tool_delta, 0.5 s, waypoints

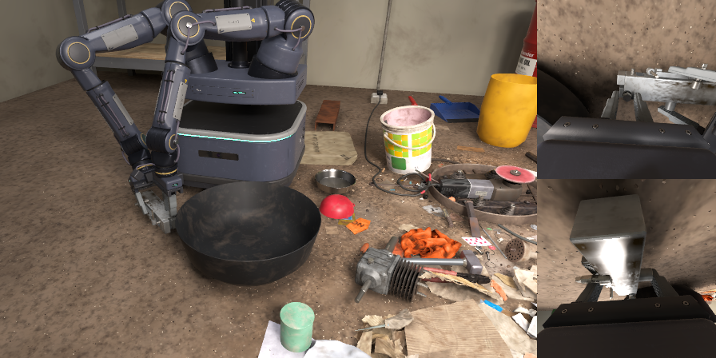R -350 661 1071, 39 76 -52, 80 0 60, 81. L -292 626 1002, 0 100 0, -60 0 80, 27. Camera 695, 0 46 89, 100 -1 0

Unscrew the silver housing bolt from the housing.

R501499500500501501490 L500499499500499533501
